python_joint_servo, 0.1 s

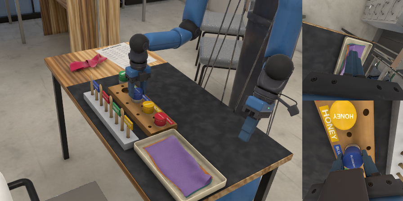R joints -12 5 96 0 -101 -75, 458 -135 69, 0 0 -100, 100 -4 0, 47. L joints 33 -7 127 10 -98 -112, 412 384 188, 40 6 -91, 90 12 41, 0. Torso joints 687. Base. Camera 1084 809 790, -50 -67 -56, -82 57 6
right.servo_j([-0.210, 0.084, 1.676, 0.001, -1.757, -1.317])
right.gripper.move(0.047)
left.servo_j([0.573, -0.116, 2.219, 0.175, -1.715, -1.951])
left.gripper.move(0.000)
torso.move(0.687)
base.move(0.000, 0.000, 0.000)

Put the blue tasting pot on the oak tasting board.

right.servo_j([-0.210, 0.083, 1.660, 0.001, -1.740, -1.317])
right.gripper.move(0.042)
